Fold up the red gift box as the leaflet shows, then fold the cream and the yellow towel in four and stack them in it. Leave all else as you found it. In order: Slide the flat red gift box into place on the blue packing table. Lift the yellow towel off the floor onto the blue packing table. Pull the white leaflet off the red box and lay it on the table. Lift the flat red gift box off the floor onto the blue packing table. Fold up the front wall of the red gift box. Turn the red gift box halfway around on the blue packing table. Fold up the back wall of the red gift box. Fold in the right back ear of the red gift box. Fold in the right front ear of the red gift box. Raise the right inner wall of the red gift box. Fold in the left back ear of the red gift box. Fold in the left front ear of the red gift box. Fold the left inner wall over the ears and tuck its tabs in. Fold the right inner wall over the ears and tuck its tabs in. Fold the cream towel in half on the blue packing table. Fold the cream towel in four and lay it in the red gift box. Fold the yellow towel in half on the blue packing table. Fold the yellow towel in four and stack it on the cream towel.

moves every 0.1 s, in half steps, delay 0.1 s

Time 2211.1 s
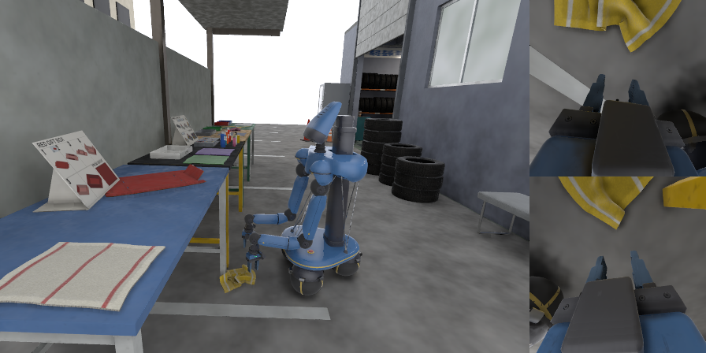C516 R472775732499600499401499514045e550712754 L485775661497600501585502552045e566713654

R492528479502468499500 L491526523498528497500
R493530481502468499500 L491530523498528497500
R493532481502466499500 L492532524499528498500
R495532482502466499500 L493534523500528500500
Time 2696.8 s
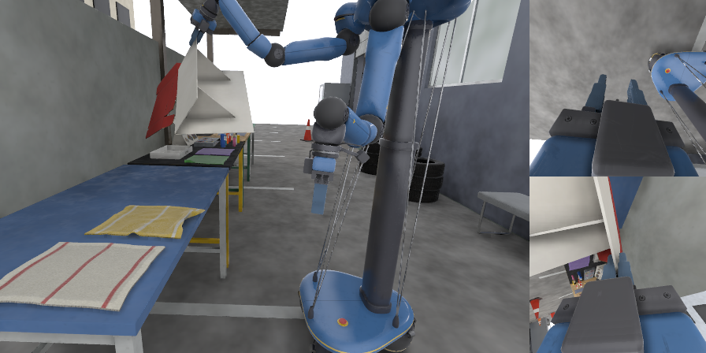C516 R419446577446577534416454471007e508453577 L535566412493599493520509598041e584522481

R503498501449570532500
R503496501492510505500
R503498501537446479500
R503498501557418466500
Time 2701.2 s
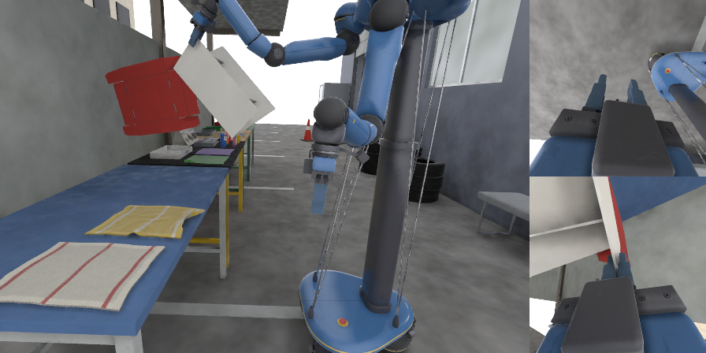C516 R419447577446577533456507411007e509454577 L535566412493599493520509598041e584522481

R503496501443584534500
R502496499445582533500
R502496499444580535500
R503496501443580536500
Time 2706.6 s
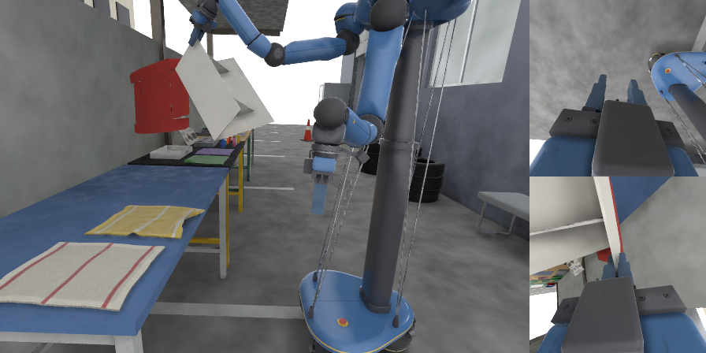C516 R419447577446577533439491422007e508454577 L535566412493599493520509598041e584522481

hold
hold
hold
hold
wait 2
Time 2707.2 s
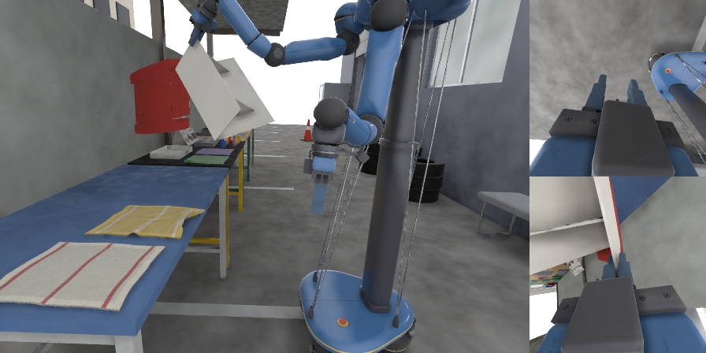C516 R419447577446577534438491422007e508454577 L535566412493599493520509598041e584522481

hold
hold
hold
hold
hold
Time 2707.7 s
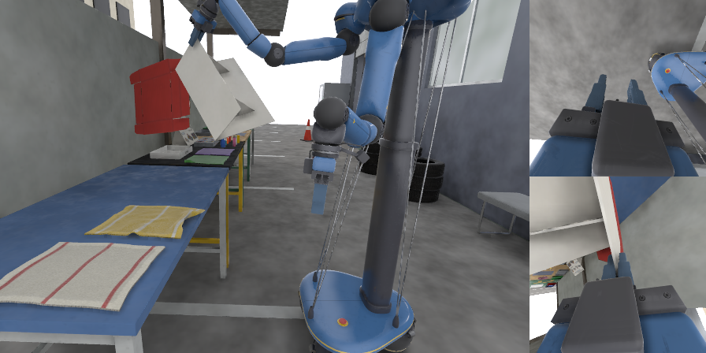C516 R419447577446577533438491422007e508454577 L535566412493599493520509598041e584522481

hold
hold
hold
hold
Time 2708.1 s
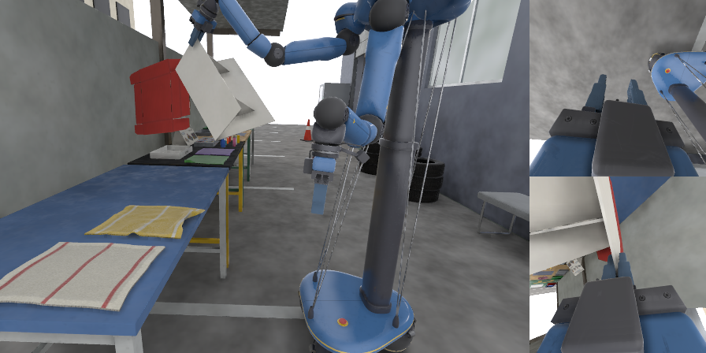C516 R419447577446577533438491422007e508454577 L535566412493599493520509598041e584522481

hold
R503496501476536515500
R503496501451572531500
R502498499443584536500
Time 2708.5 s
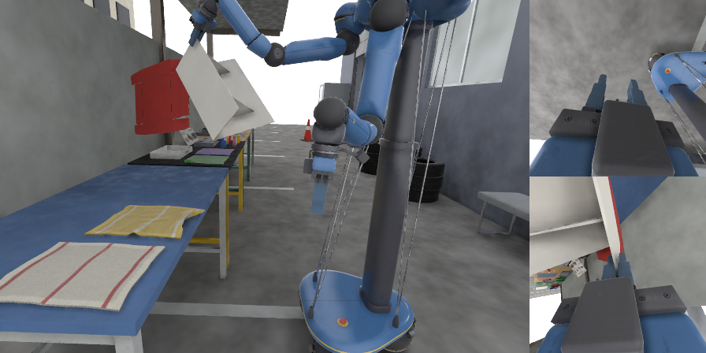C516 R419446577446577533426475437007e508454577 L535566412493599493520509598041e584522481

R502498499444582535500
R503496501443582536500
R503494501449570532500
R503496501492510505500
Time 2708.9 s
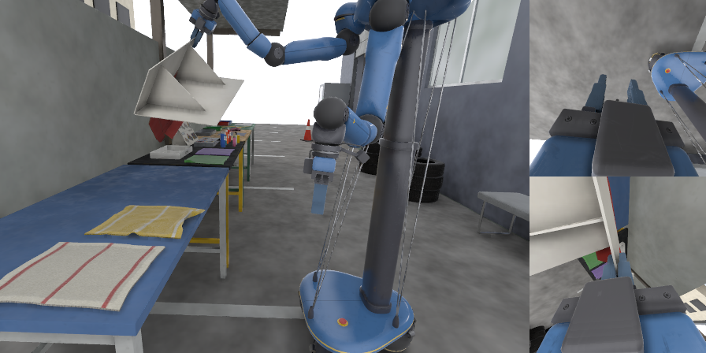C516 R419447577446577535420440508007e508453577 L535566412493599493520509598041e584522481

R503498501535448478500
R503498501556418465500
R502494499555416467500
R502496499555418467500
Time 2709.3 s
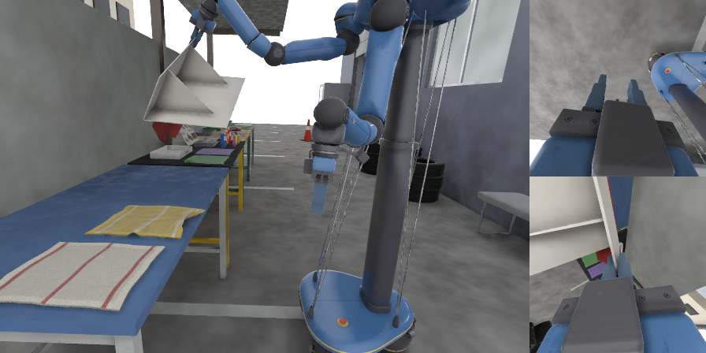C516 R419447577446577534417459463007e508453577 L535566412493599493520509598041e584522481

R503498501559418465500
R503498501559418465500
R502496499549430469500
R502496499507490496500
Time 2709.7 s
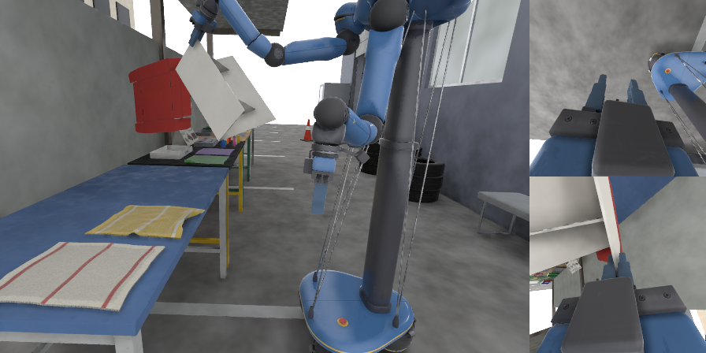C516 R419447577446577534448501415007e509454577 L535566412493599493520509598041e584522481

R503496501463552524500
R502498499443582536500
R503496501443584534500
R503496498445582533500
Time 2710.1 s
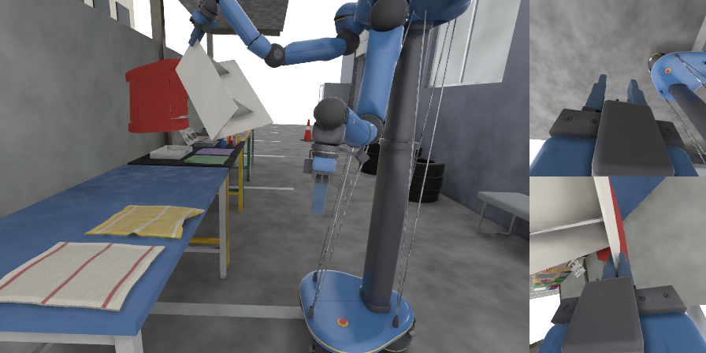C516 R419447577445577533426475437007e508454577 L535566412493599493520509598041e584522481

R503496501444582535500
R503496501443582536500
R503496501451570531500
R503496501492510505500
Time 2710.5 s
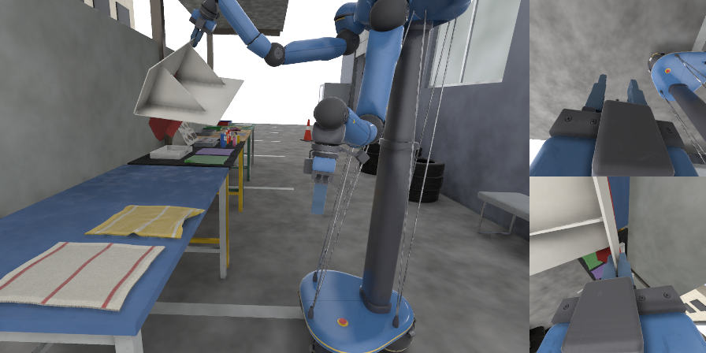C516 R419447577446577534420441508007e508453577 L535566412493599493520509598041e584522481

R503498501535446478500
R503498501557418466500
R502496499556418469500
R502496499555418467500
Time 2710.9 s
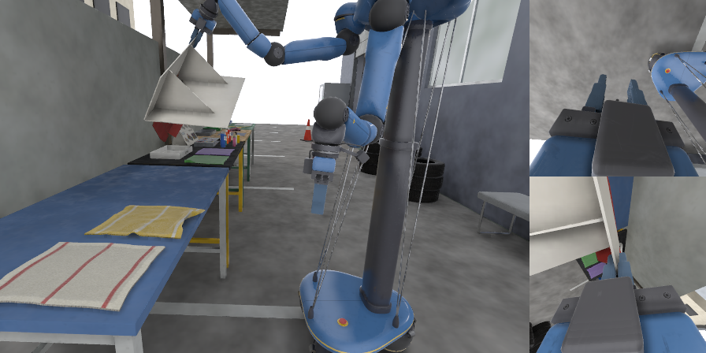C516 R419447577446577534417458462007e509454577 L535566412493599493520509598041e584522481

R502496499556418465500
R501496502557420466500
R503498501550430471500
R502498499508488495500
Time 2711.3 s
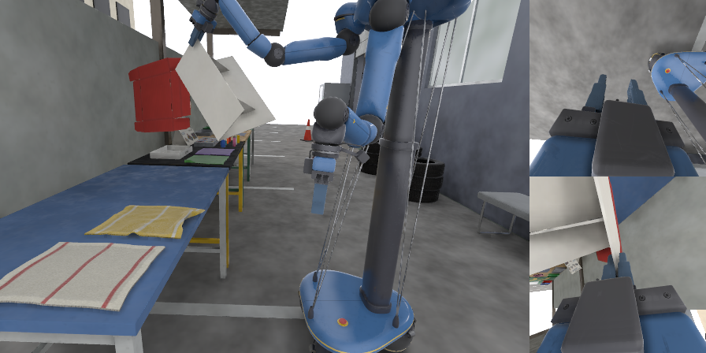C516 R419447577445577533447500415007e509454577 L535566412493599493520509598041e584522481

R502496499462552522500
R503496498441582535500
R503496501443584534500
R503496501446582534500
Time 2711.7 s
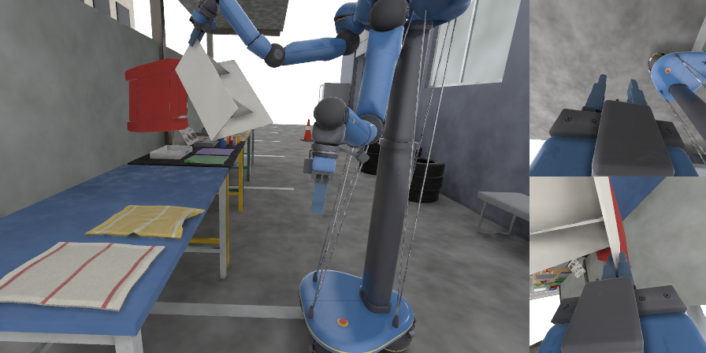C516 R419447577445577533426474437007e508454577 L535566412493599493520509598041e584522481

R503496501444582535500
R503496501443580534500
R503496501451568531500
R503498501492512505500
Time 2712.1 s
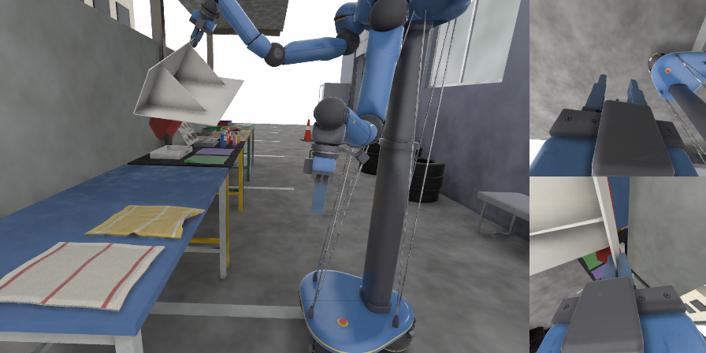C516 R419446577446577534420441507007e508453577 L535566412493599493520509598041e584522481

R502498499535448478500
R502496499556418465500
R503496501557416466500
R503496501555418467500
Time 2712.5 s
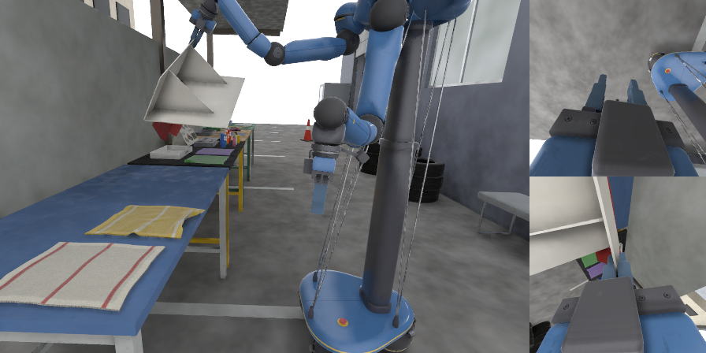C516 R419447577447577534417459462007e508453577 L535566412493599493520509598041e584522481

R502496499555418467500
R503496501557420466500
R503498501550430471500
R502498499508488495500
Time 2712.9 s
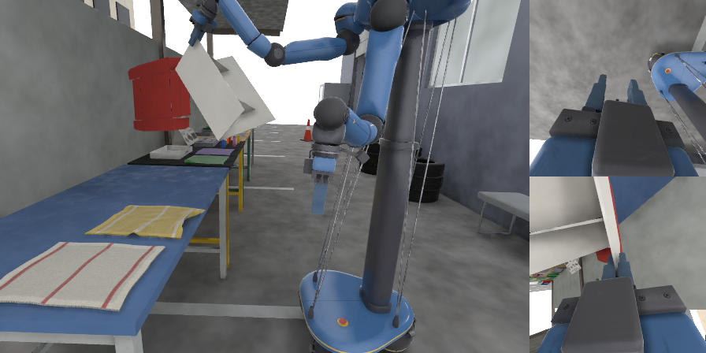C516 R419447577445577533454506411007e509454577 L535566412493599493520509598041e584522481

R502496499463554524500
R502496499443582536500
R503496501443584534500
R503496501445582533500
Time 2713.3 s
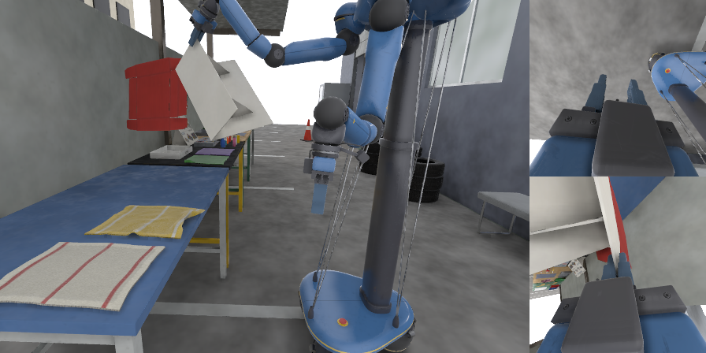C516 R419447577445577533427475437007e508454577 L535566412493599493520509598041e584522481

R503496501444580535500
R503498501443582536500
R503496501451570531500
R502496499492510505500
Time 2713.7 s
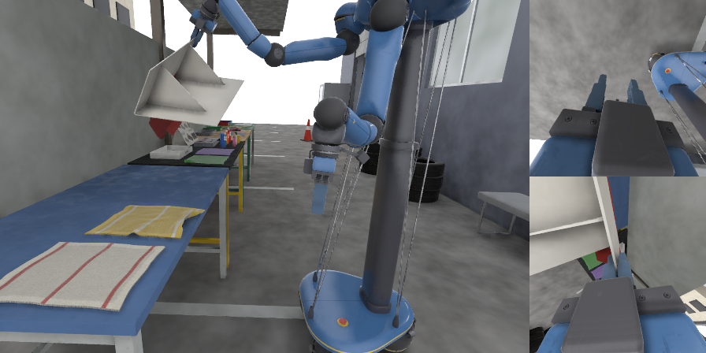C516 R419447577446577534420441507007e508453577 L535566412493599493520509598041e584522481

R502498499535448478500
R503498501556420465500
R503494501555418467500
R503496501555418467500
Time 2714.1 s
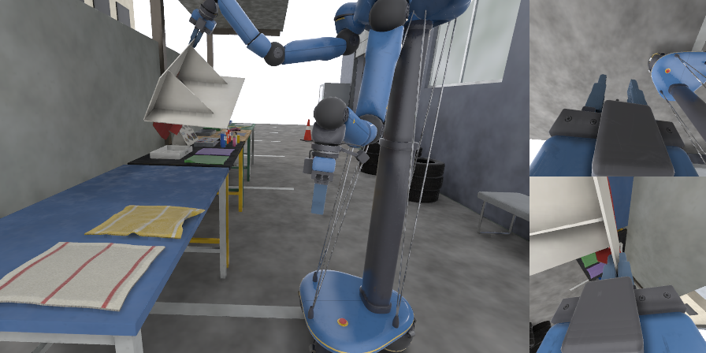C516 R419447577447577534417459463007e508453577 L535566412493599493520509598041e584522481

R503498501557418466500
R502498499559418465500
R502496499549430469500
R502496499507490496500
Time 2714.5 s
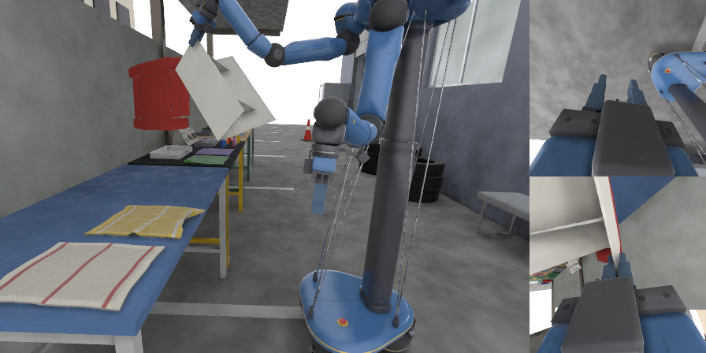C516 R419447577445577534454506411007e509454577 L535566412493599493520509598041e584522481

R503496501463552524500
R503498501444580535500
R503496501443584534500
R503496498443582534500
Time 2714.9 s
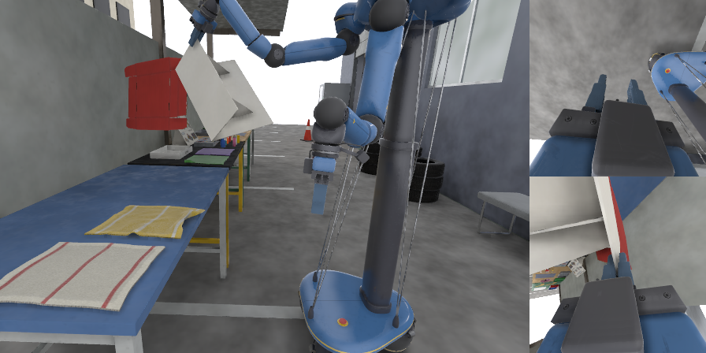C516 R419447577445577533427475437007e509454577 L535566412493599493520509598041e584522481

R502496499444582535500
R503496501443582536500
R503496501449570532500
R503496501492510505500
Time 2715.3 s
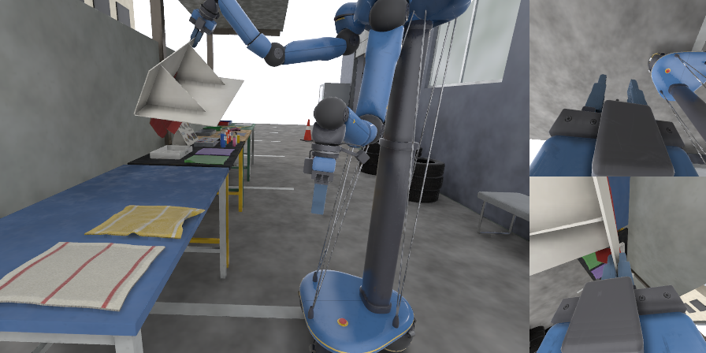C516 R419446577446577534420440508007e508453577 L535566412493599493520509598041e584522481

R503498501537446476500
R503498501556418465500
R502496499555418467500
R502496499555420467500
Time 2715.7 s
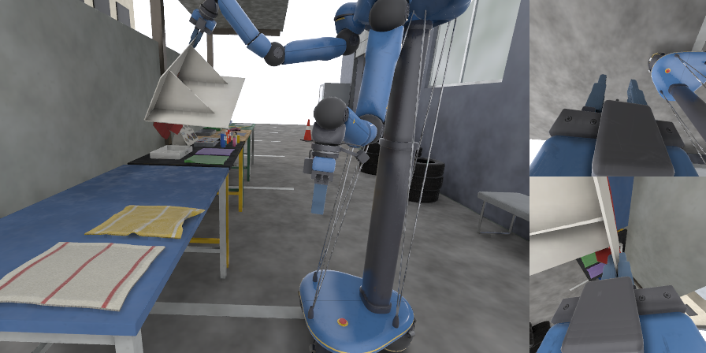C516 R419447577446577534417459462007e508453577 L535566412493599493520509598041e584522481

R502496499553424469500
R503496501533454481500
R503498501508486495500
R502498499
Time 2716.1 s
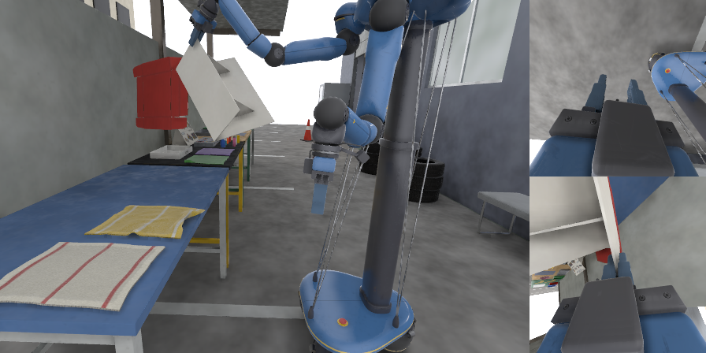C516 R419447577445577534439491421007e509454577 L535566412493599493520509598041e584522481

hold
hold
hold
hold
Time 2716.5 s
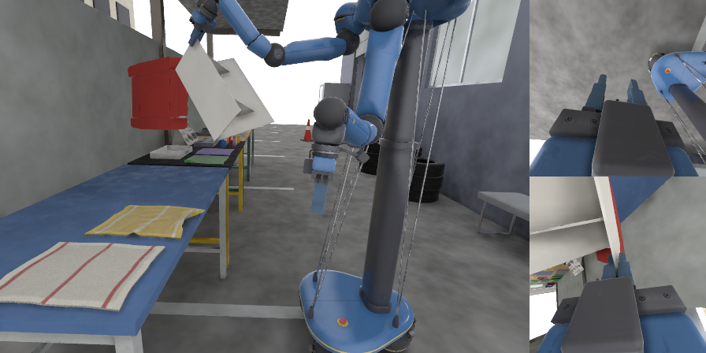C516 R419447577445577533439490422007e509454577 L535566412493599493520509598041e584522481

R503496498
hold
hold
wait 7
R502498499499502498500
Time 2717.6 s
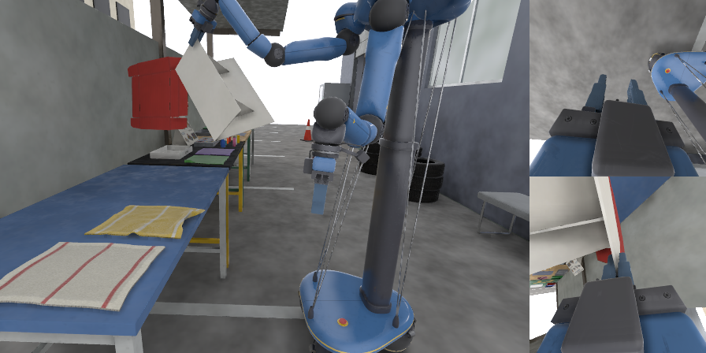C516 R419447577445577533439490422007e509454577 L535566412493599493520509598041e584522481

R502498496497504499500
R504498495493504500500
R505498492490506499500
R503498493488508500500
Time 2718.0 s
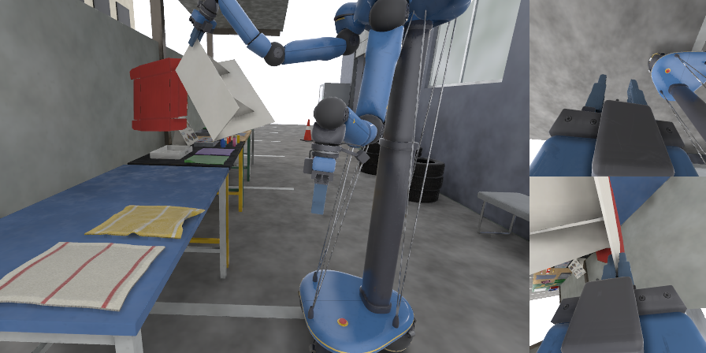C516 R419447576447579531436486425007e508452577 L535566412493599493520509598041e584522481

R504498491487508501500
R502498489486510500500
R502498489485510498500
R504498488486508500500
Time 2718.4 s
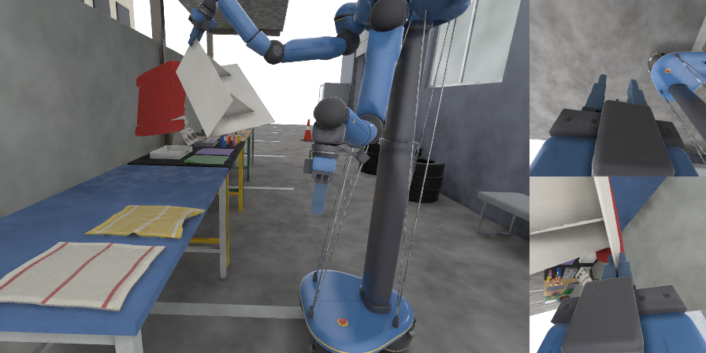C516 R420447573450583525430478432007e507450578 L535566412493599493520509598041e584522481

R504498488486508500500
R502498489486510500500
R502498489483510499500
R504498488483510499500
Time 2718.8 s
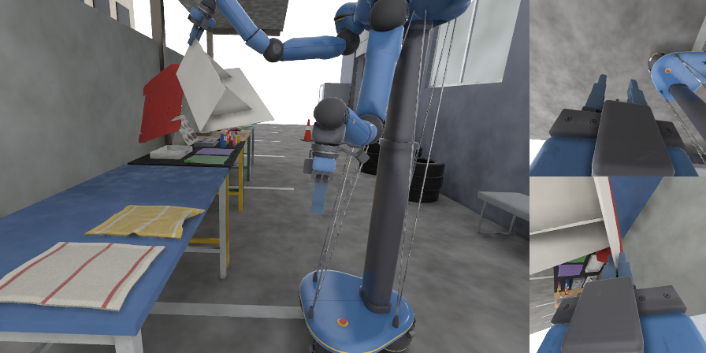C516 R420448571452586518425470441007e507448579 L535566412493599493520509598041e584522481

R502498489486510500500
R502498489486510500500
R504498488483508499500
R504496491483508499500
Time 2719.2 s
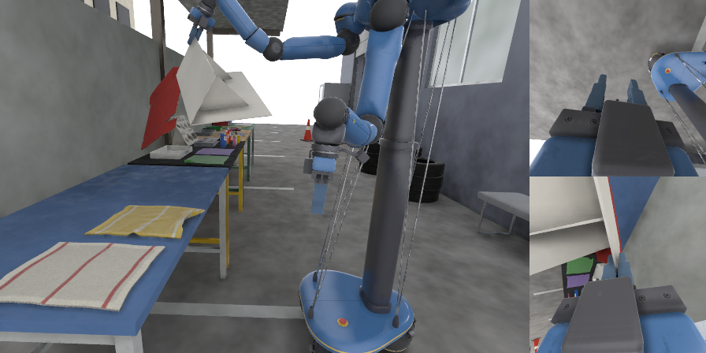C516 R420448568453588511421464451007e506447580 L535566412493599493520509598041e584522481

R504498491484510501500
R502498489484510501500
R503498486483510499500
R502496489482510497500
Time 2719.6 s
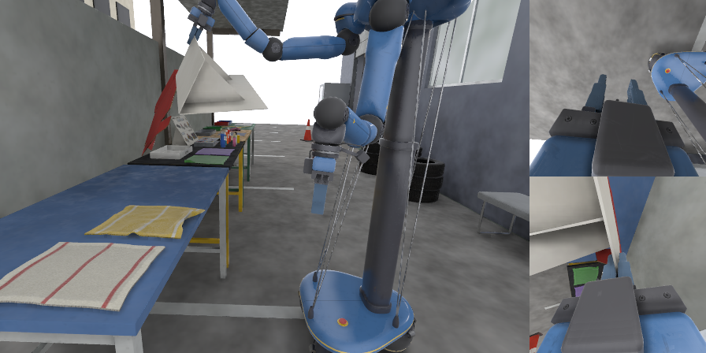C516 R420448566454589504417459462007e506447581 L535566412493599493520509598041e584522481

R502498489481508500500
R502498489481508500500
R504498488483510499500
R504496491483508499500
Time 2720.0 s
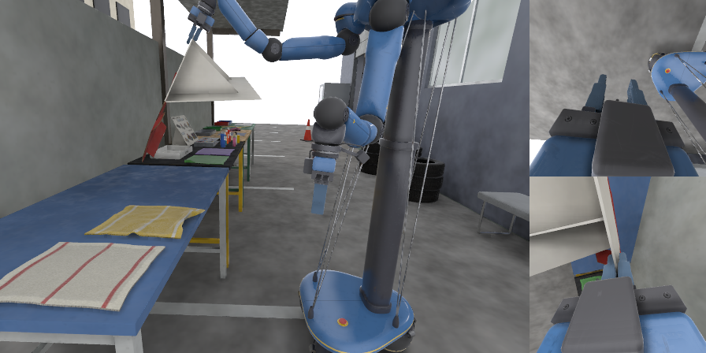C516 R420448563454589496415455474007e506448582 L535566412493599493520509598041e584522481

R502496492486506500500
R501496494488504500500
R502496496491504501500
hold
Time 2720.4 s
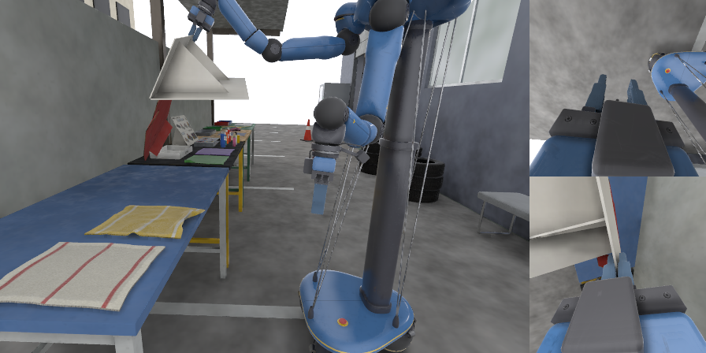C516 R420448562454588491414453481007e506449583 L535566412493599493520509598041e584522481

R503496498497500499500
hold
hold
hold
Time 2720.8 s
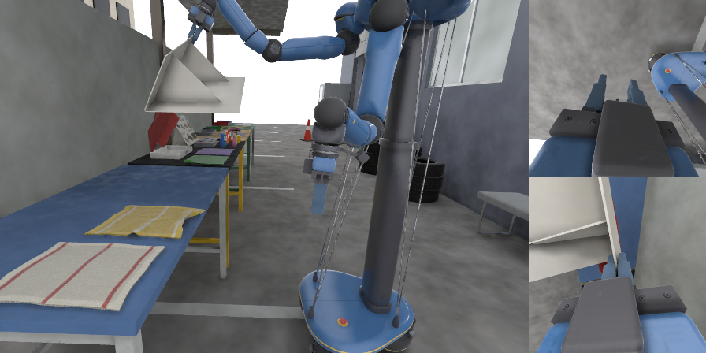C516 R420448562454589491413454481007e506448583 L535566412493599493520509598041e584522481

R503496501518458505500
R501496502532432510500
R501498502507488503500
R502496499468562494500
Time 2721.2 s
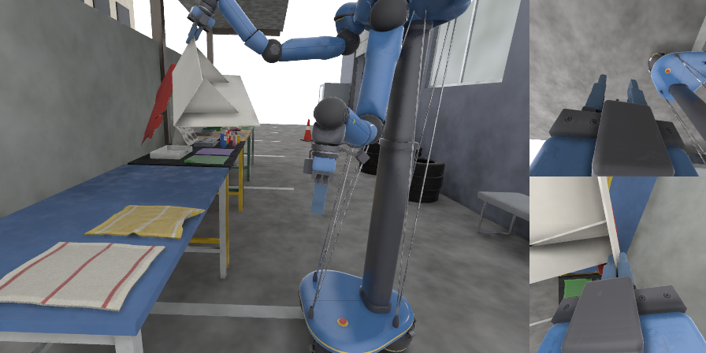C516 R420449562454588490425455452007e506449583 L535566412493599493520509598041e584522481

R503496498449594490500
R503496501454584491500
R503496501492512498500
R502496499530438507500
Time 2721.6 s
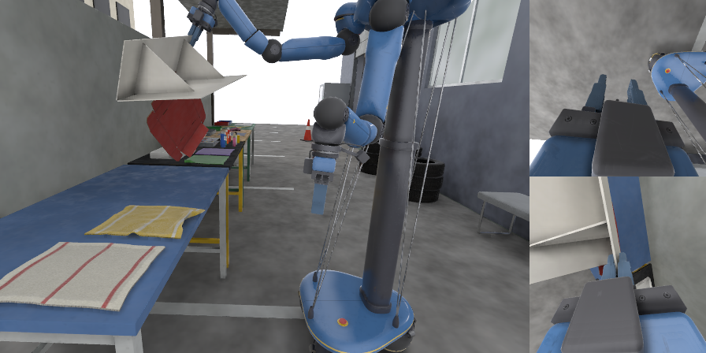C516 R420448561454588490411455508007e506449583 L535566412493599493520509598041e584522481

R503496501548406512500
R501496502541418512500
R503496501505488504500
R503496501465562494500
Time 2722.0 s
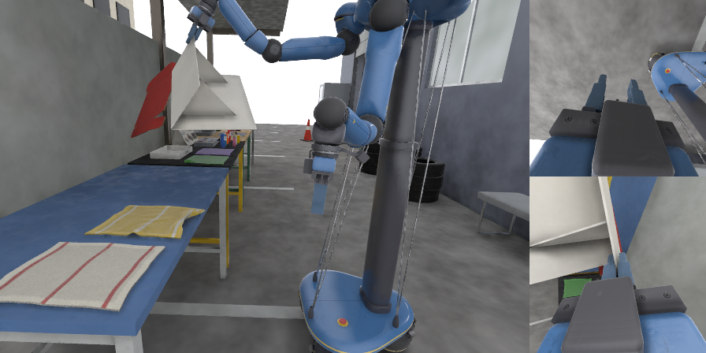C516 R420448562454588490423455456007e506449583 L535566412493599493520509598041e584522481

R502496499448594488500
R500498500456584490500
R502496499496512500500
R502496499534436509500
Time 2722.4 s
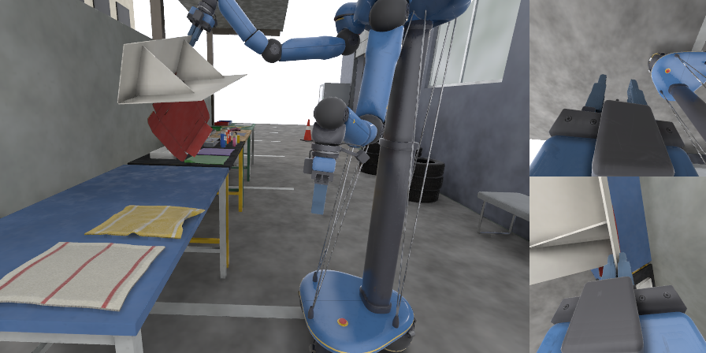C516 R420448561454588490411455507007e506449583 L535566412493599493520509598041e584522481

R503496501548406512500
R503496501540420510500
R503496501504490502500
R503496501465562494500
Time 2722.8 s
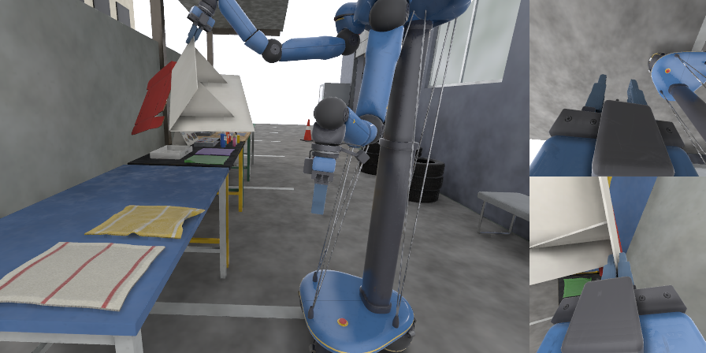C516 R420448562454588491422455456007e506449583 L535566412493599493520509598041e584522481

R502496499449594490500
R503496501456582490500
R503496501494512499500
R503496501531438509500
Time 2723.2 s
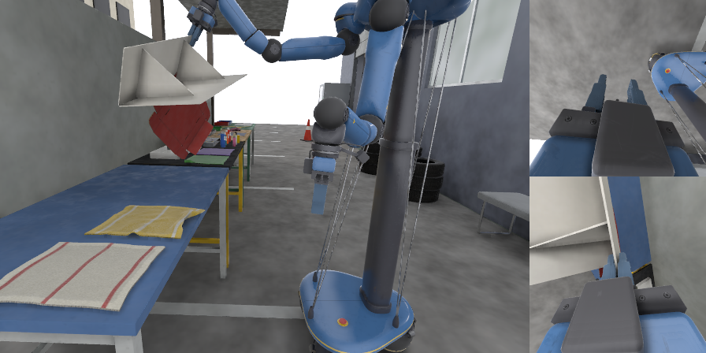C516 R420448562454588490411455508007e506449583 L535566412493599493520509598041e584522481

R502496499548406512500
R500496500541418512500
R503496501504488502500
R503498501465562494500
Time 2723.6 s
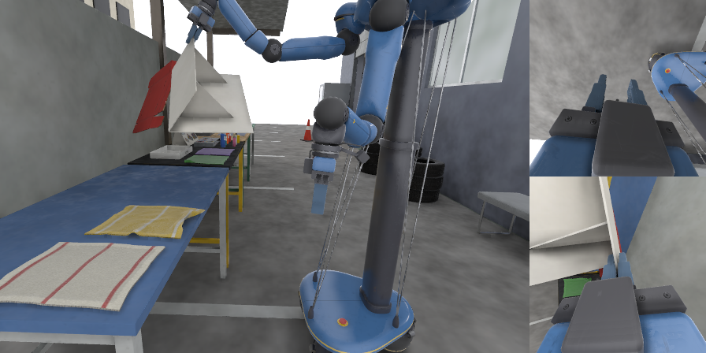C516 R420448562454588490422455456007e506449583 L535566412493599493520509598041e584522481

R502496499449596490500
R501496502457584492500
R503496501496512500500
R502496499533436507500
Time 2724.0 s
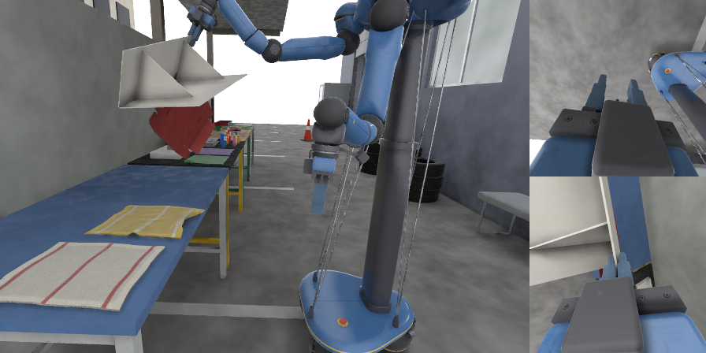C516 R420448562454588490412455514007e506449583 L535566412493599493520509598041e584522481

R502496499549404509500
R503496501540420510500
R503498501502490503500
R502498499465562494500
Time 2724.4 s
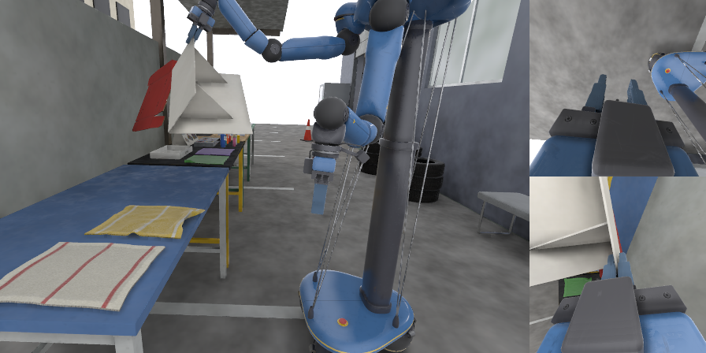C516 R420449562454588491422455456007e506449583 L535566412493599493520509598041e584522481

R502494499449594490500
R503496501457584492500
R503496501496512500500
R503496501534436509500
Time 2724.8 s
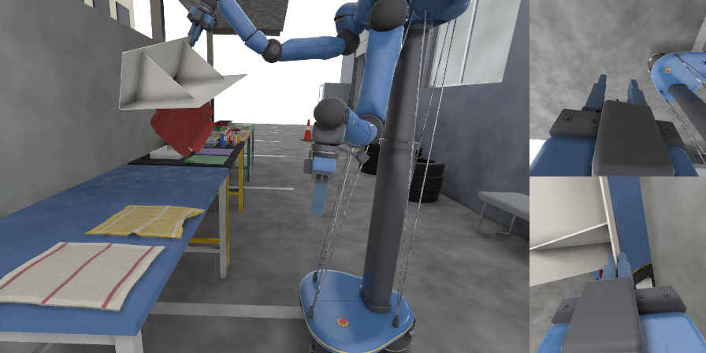C516 R420449561454588490411456514007e506449583 L535566412493599493520509598041e584522481

R503496501548406512500
R501496502545408512500
R501496502536428508500
R502496499525450506500
